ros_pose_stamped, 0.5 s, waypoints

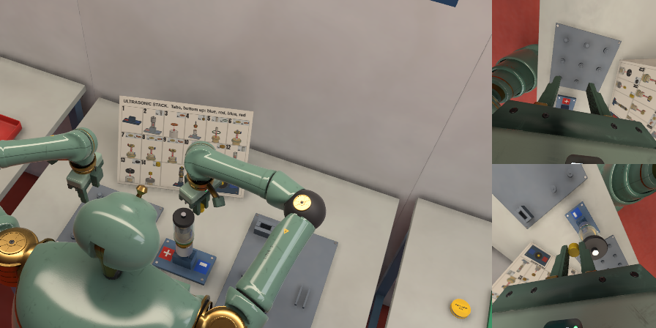R 431 -43 287, 1 0 -100, -92 40 -1, 20. L 403 279 224, 0 0 -100, 100 -2 0, 50. Base. Camera -391 -360 1641, 59 15 -79, 33 -94 7
right_pose: {position: {x: 0.4310, y: -0.0432, z: 0.2870}, orientation: {x: -0.550, y: 0.835, z: -0.003, w: 0.001}}
right_gripper: {position: 0.0199}
left_pose: {position: {x: 0.4026, y: 0.2786, z: 0.2235}, orientation: {x: -0.714, y: -0.700, z: 0.001, w: 0.001}}
left_gripper: {position: 0.0500}
base: {forward: 0.0000, left: 0.0000, turn_left: 0.000}

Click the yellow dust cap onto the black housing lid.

right_pose: {position: {x: 0.4043, y: -0.0041, z: 0.2915}, orientation: {x: -0.550, y: 0.835, z: 0.001, w: 0.000}}
right_gripper: {position: 0.0120}
left_pose: {position: {x: 0.4026, y: 0.2786, z: 0.2235}, orientation: {x: -0.714, y: -0.700, z: 0.000, w: -0.003}}
base: {forward: 0.0002, left: 0.0002, turn_left: -0.001}
